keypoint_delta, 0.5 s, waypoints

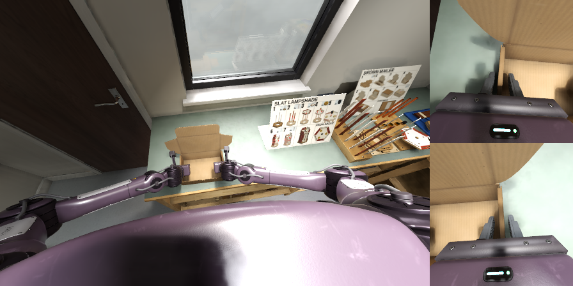R 45 736 321, -7 84 53, 99 0 13, 30. L -181 734 297, -7 84 54, 99 0 12, 30. Base. Head -8 58. Camera 787, 0 85 52, 100 0 0

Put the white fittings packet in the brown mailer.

R516409446501530463580507461 L496384479497510505422475495 B500500500
